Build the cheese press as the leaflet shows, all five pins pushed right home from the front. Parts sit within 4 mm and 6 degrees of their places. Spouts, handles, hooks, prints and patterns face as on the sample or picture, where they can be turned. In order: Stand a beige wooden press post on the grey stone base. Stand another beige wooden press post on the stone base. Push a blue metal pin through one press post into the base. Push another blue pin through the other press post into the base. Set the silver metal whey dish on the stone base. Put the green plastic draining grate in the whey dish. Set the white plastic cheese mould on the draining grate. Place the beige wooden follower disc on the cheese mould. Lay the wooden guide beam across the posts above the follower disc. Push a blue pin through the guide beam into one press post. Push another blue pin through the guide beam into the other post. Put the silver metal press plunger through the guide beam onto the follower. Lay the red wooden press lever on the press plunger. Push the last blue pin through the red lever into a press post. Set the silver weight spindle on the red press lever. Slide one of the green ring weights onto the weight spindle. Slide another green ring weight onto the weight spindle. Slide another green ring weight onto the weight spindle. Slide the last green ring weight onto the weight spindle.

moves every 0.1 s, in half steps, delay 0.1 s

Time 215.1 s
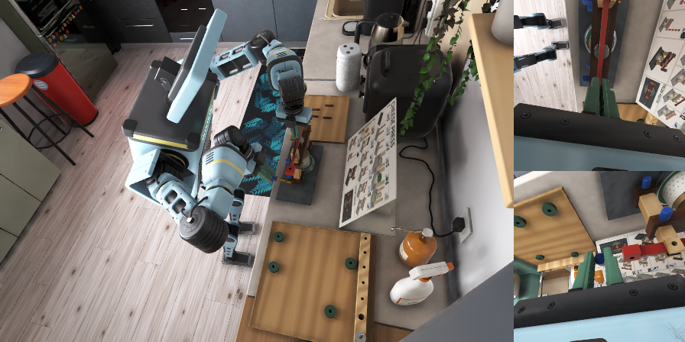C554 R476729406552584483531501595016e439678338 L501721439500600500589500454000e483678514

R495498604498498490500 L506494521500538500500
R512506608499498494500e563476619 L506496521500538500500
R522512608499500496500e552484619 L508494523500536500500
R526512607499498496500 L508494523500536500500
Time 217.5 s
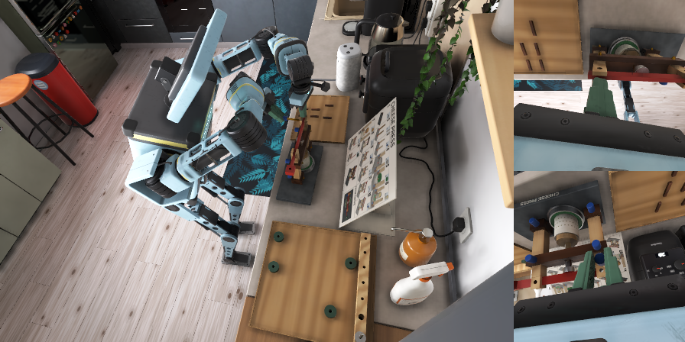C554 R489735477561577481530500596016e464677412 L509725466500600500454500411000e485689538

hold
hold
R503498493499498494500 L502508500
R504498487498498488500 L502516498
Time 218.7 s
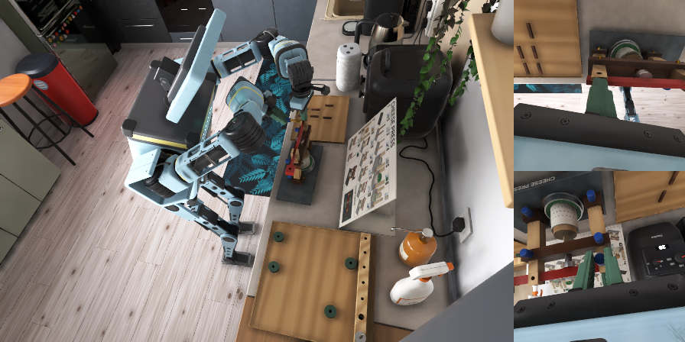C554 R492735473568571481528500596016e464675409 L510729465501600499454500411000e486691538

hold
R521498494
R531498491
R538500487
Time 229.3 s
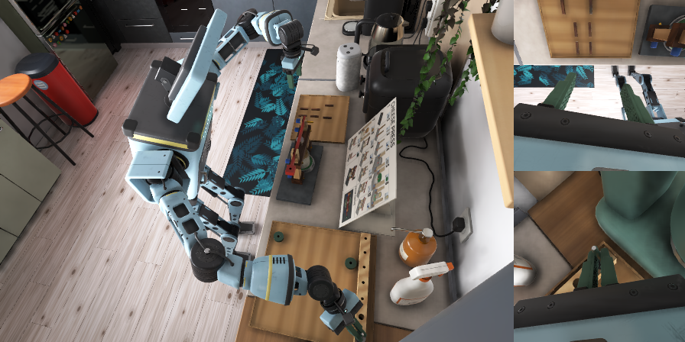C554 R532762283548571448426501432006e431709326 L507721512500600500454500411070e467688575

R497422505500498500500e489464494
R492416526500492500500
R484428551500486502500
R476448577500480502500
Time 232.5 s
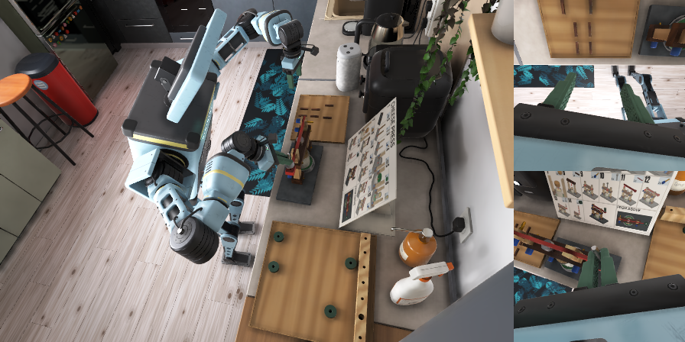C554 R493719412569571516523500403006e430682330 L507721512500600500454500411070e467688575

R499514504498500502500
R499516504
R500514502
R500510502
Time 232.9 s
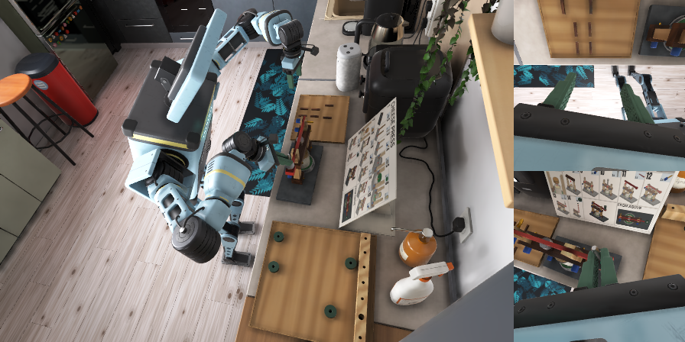C554 R493721413568571516523500403006e431683331 L507721512500600500454500411070e467688575

hold
R500500500
hold
R500502500
R500508500
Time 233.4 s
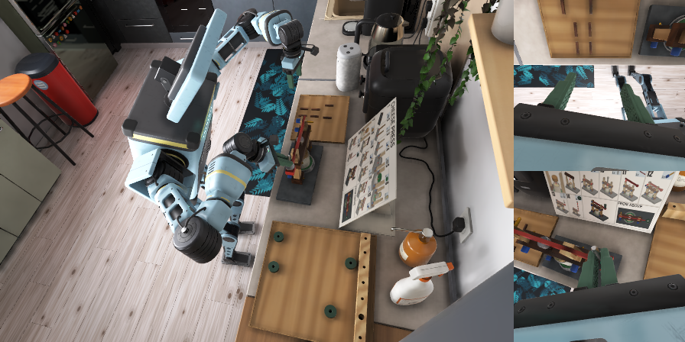C554 R493723413568571516523500403006e432684331 L507721512500600500454500411070e467688575

R500512500
R500514500
R500512500
hold
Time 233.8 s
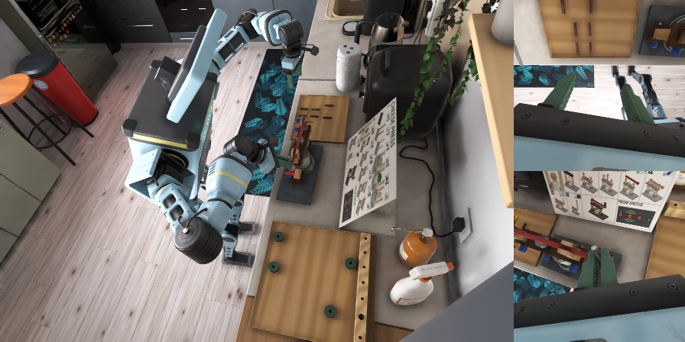C554 R493725413568571516523500403006e432685331 L507721512500600500454500411070e467688575

hold
R500504502500500500518
hold
hold
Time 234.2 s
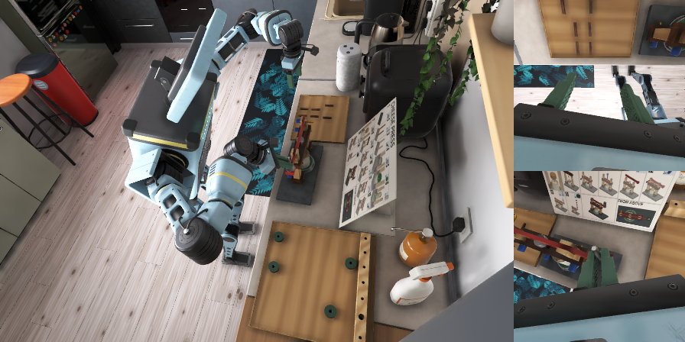C554 R493726413568571516523500403014e432685331 L507721512500600500454500411070e467688575

hold
hold
hold
R491488497
R478474491
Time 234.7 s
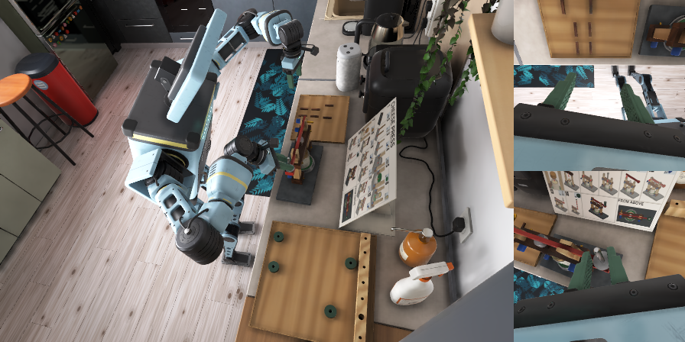C554 R493726413568571516523500403024e432685331 L507721512500600500454500411070e467688575

R464456480
R458444465500500502500
R459446450498500511500e435486472
R464462443495498521530
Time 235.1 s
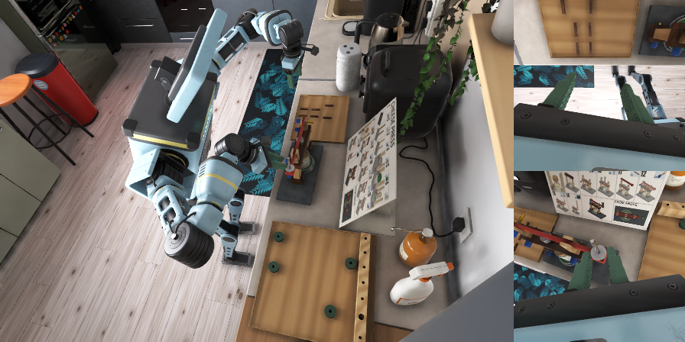C554 R486718409568571516523500403024e424683327 L507721512500600500454500411070e467688575

R471484446493498530500
R476500453493496534500
R478514455492496536500
R477526447491498534500
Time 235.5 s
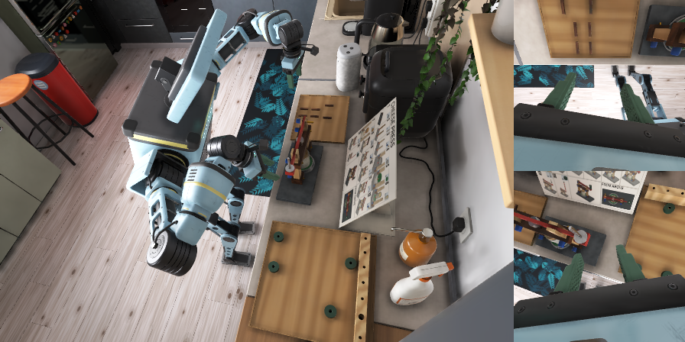C554 R479713398553584514525500403055e415683323 L507720512500600500454500411070e467688575

R479548437491498530500
R484566428492498528500
R488578427494498523500
R490582429495498517500e463536484
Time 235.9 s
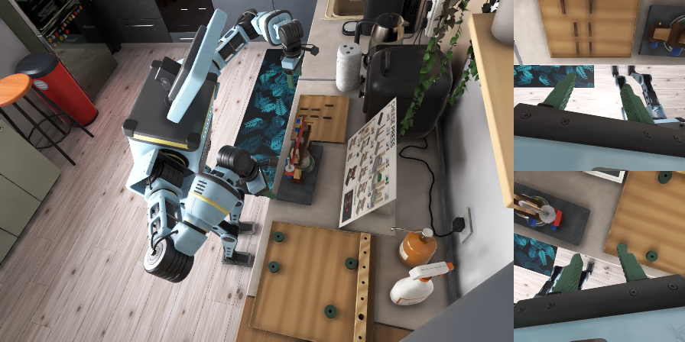C554 R475722385532594509527500404054e411689320 L507721512500600500454500411070e467688576

R491582433494500515500
R489578433494500515500
R488580431494498515500
R490580429494498515500
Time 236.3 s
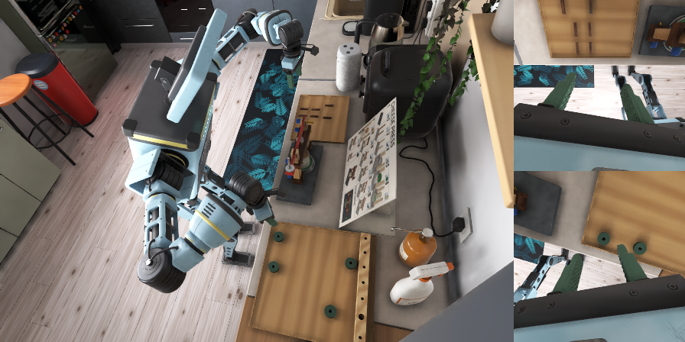C554 R473740370520598506528500404054e404697317 L507721512500600500454500411070e467688575

R490580431494500515500
R490580431494500515500
R491578433494498515500
R492572439496498515500
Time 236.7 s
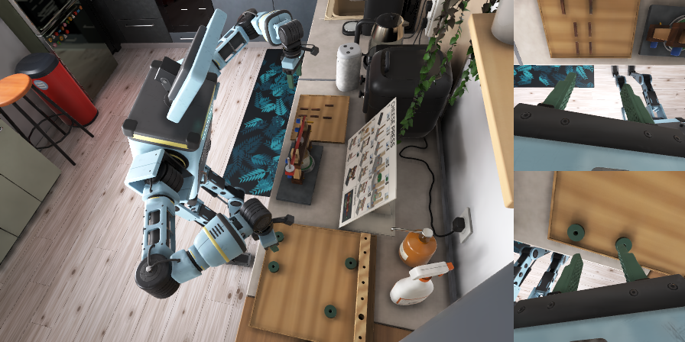C554 R471757355509600502528500404054e399703315 L507721512500600500454500411070e467688575

R492552455498500511500
R495534470497500507500
R498516486
hold
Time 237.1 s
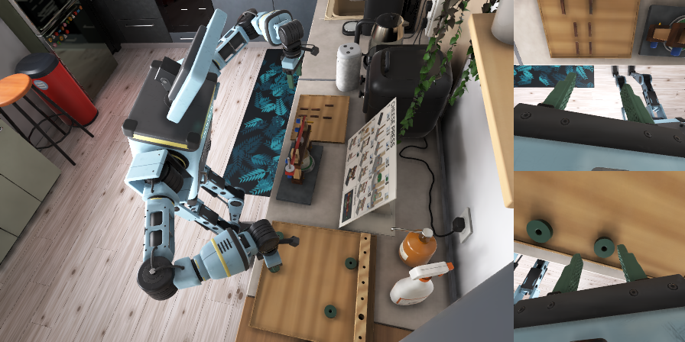C554 R470769344500600501529501404054e399706315 L507721512500600500454500411070e467688575

hold
hold
R499510496
R497522494
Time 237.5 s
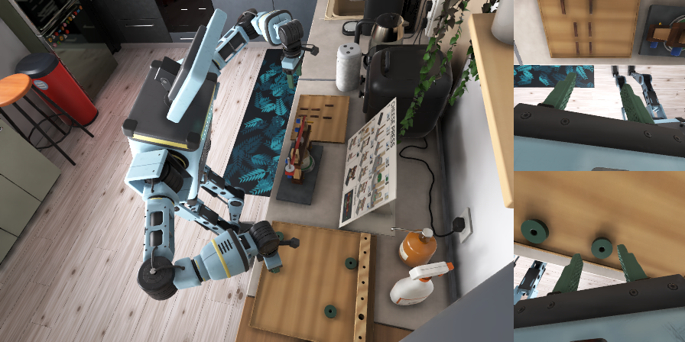C554 R470770344500600500529500404054e398706315 L507721512500600500454500411070e467688575

R495530495
R495532497
R497530496
R500524498
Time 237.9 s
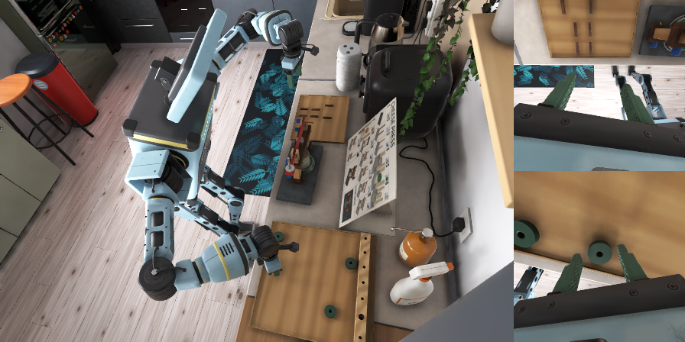C554 R469776343500600500529500404054e398707315 L507721512500600500454500411070e467688575

R500512500
hold
hold
R500500500500500500460
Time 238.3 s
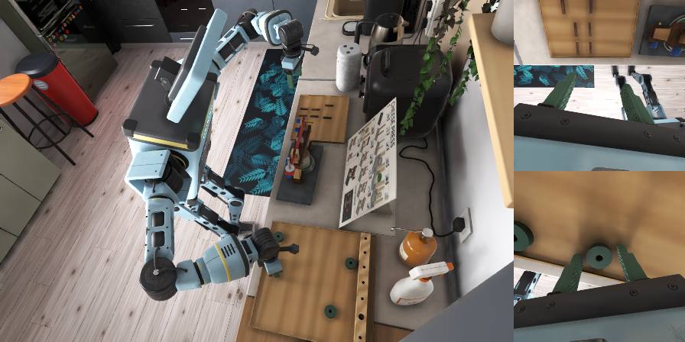C554 R469779343500600500529500404054e398708315 L507721512500600500454500411070e467688575

R500500500500500500460
R500500500500500500460
R500500500500500500490
R500500500500500500490
R500500500500500500490
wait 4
R502484500
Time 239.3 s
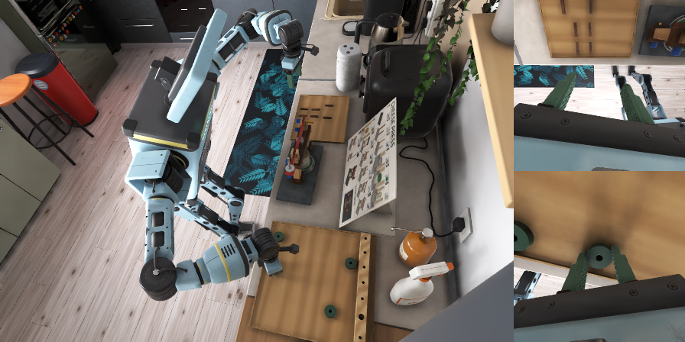C554 R469779343500600500529500404037e398708315 L507721512500600500454500411070e467688575

R502466502
R501438504e496480499
R501416508500498500500e496478501
R507402519500496500500
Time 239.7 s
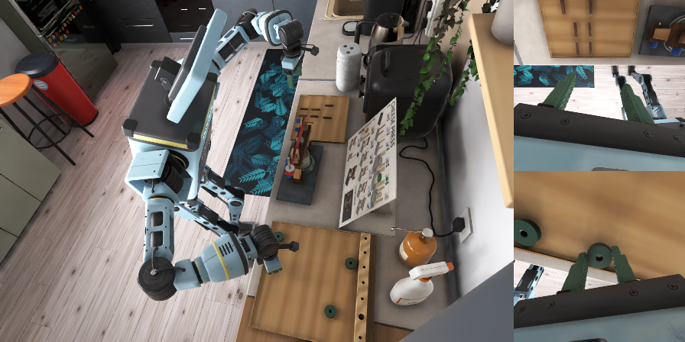C554 R469772343500600500529500404037e398706315 L507721512500600500454500411070e467688575

R510406535500494502500
R515414552500490500500
R519422566500488500500
R523430575500488500500e557460515
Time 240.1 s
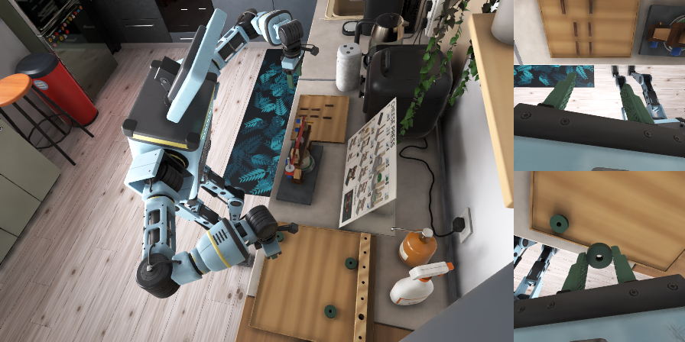C554 R471752350500600500534500406037e401701316 L507721512500600500454500411070e467688575

R523434579500486500500e560458520
R523434579500486500500e562456528
R521436580502486502500e562458530
R523436579502484500500e561452536
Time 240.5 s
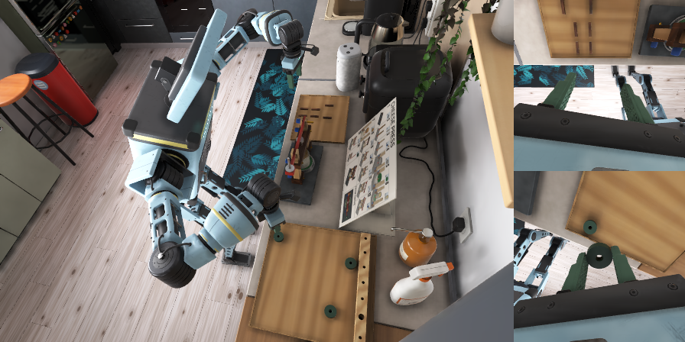C554 R476737366500600499543499410037e414692320 L507721512500600500454500411070e467688575

R523436579500484500500
R523434579500486500500
R522438582500486500500
R523442579502486500500
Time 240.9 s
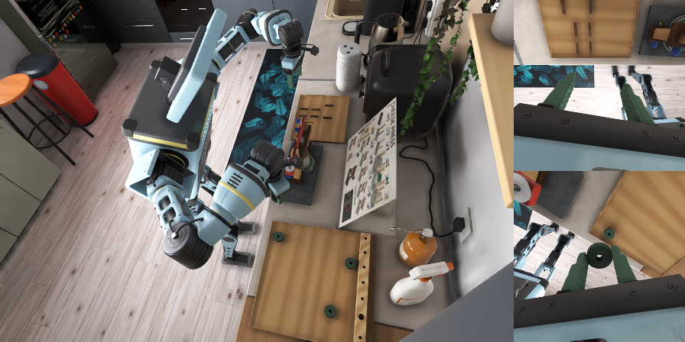C554 R480723384500600500553500415037e428682329 L507721512500600500454500411070e467688575

R523448579502488500500
R523464575500492500500
R522482569500494498500e537472549
R517496554
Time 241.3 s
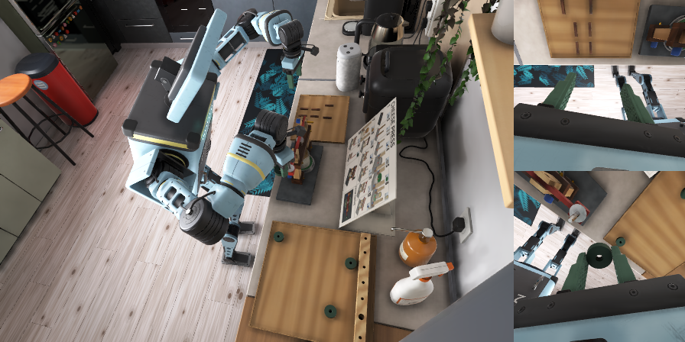C554 R485712401499600500561500420037e439674341 L507721512500600500454500411070e467688575

R512502536
R505504517
hold
R500500500
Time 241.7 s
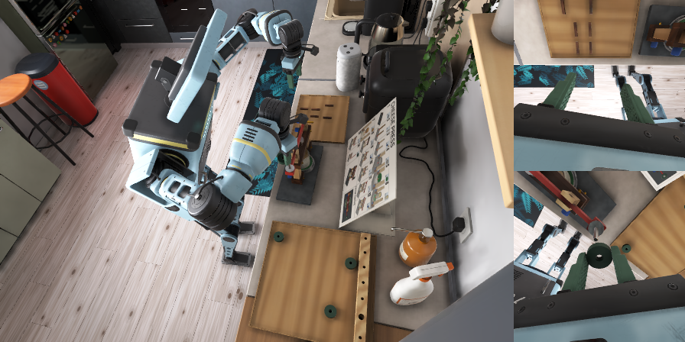C554 R487712409500600500562500421036e444672347 L507721512500600500454500411070e467688575

hold
R502500502
R510502509
R519504515498500500500
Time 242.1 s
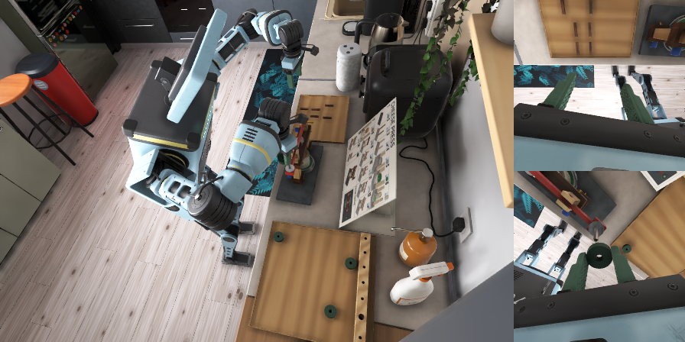C554 R488712409500600500562500421036e444672347 L507720512500600500454500411070e467688575

R519508515
R514512510
R507516505
R502516502
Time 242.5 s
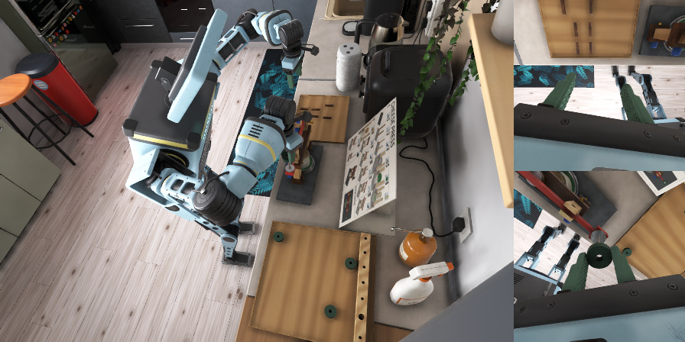C554 R491714412500600499562499421036e447672350 L507721512500600500454500411070e467688575

R498510500
hold
hold
hold
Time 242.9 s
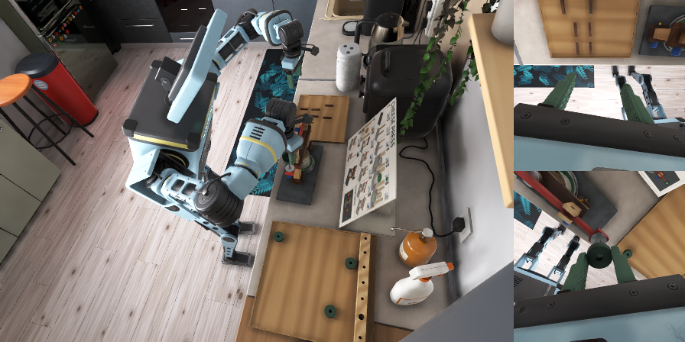C554 R491716412500600499562499421036e447673350 L507721512500600500454500411070e467688575

R502510500
R502522500
R500534500
R500540502
R500544502
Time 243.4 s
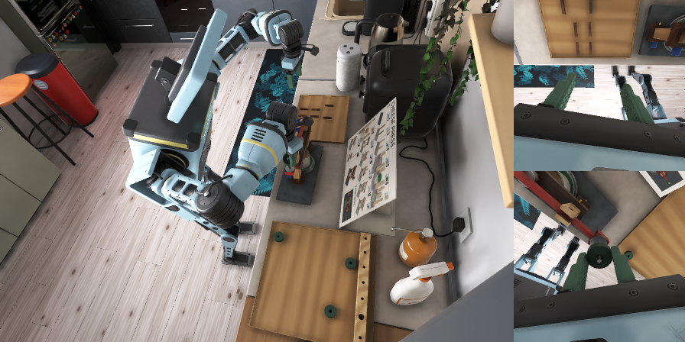C554 R491721412500600499562499421036e448675349 L507721512500600500454500411070e467688575

R500540500
R500528500
R500518502
hold
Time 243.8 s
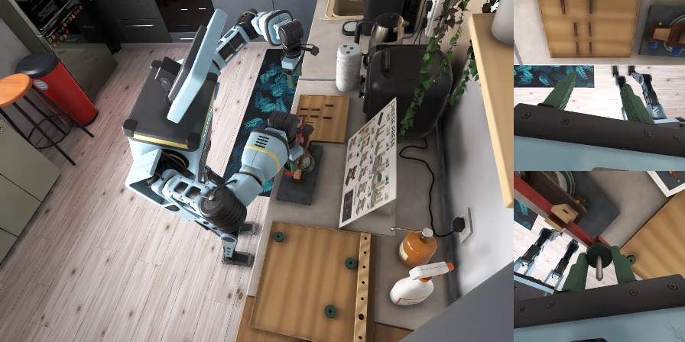C554 R491729413500600499562500421036e449679348 L507721512500600500454500411070e467688575

hold
hold
R500502500500500500518
hold
